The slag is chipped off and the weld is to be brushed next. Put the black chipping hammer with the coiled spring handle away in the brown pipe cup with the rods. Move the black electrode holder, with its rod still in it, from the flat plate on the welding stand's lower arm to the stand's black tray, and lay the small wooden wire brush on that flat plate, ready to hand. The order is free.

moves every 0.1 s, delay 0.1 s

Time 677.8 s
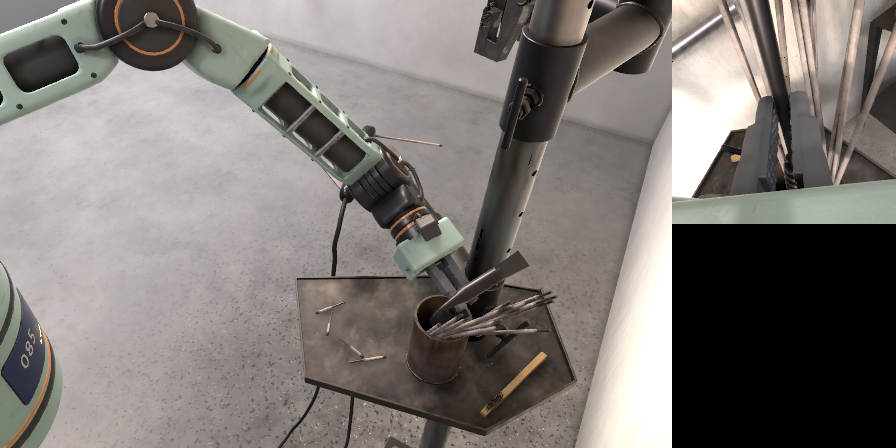C544 R550654358553536424416514448009e446570399

R499498500
R499497500
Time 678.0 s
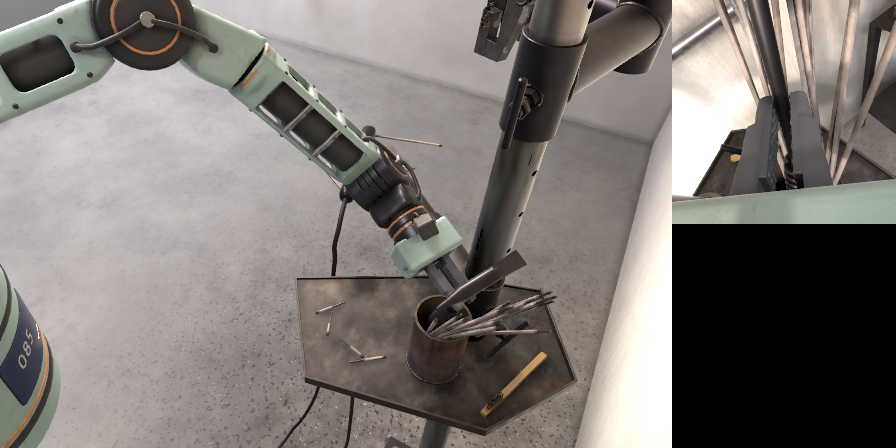C544 R549654358554536424416514448009e446570399

hold
hold
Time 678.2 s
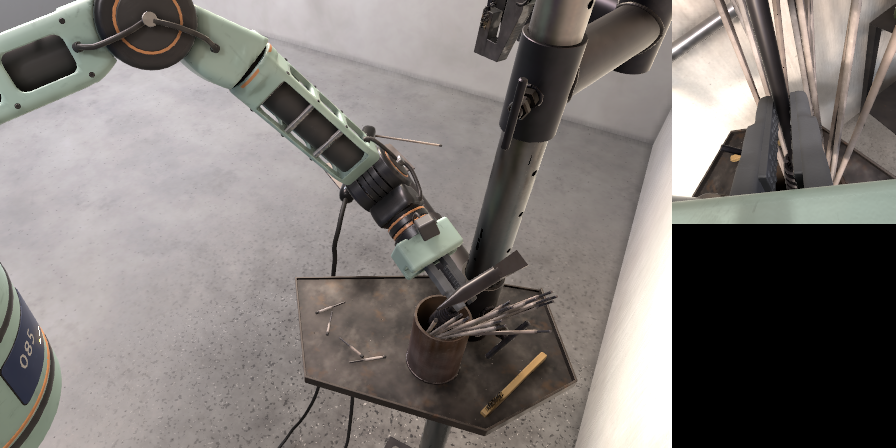C544 R549654358553536424416514448009e446570400

R500498500
R499498500
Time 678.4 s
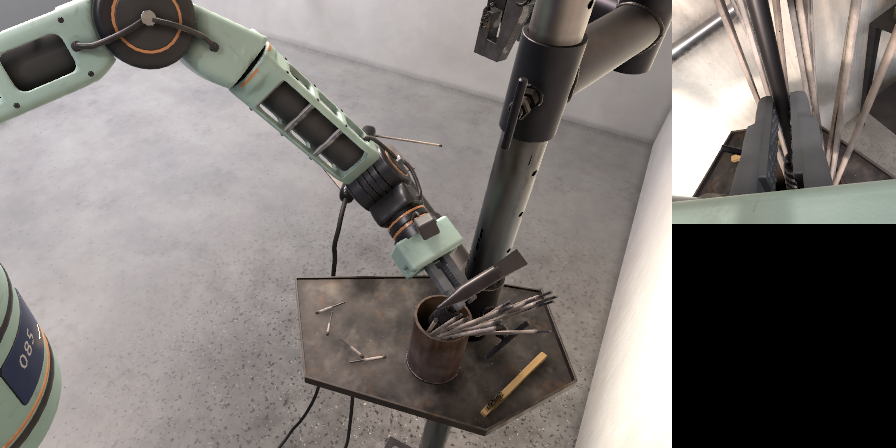C544 R550654358553536424416514448009e446570400

hold
R498499500
R499501501
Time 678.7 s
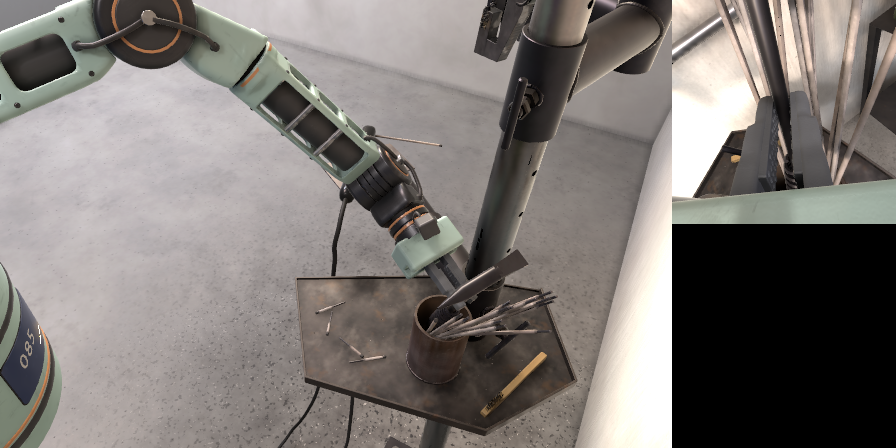C544 R550654358553536424416514448009e446570400

R499504501
R499505501
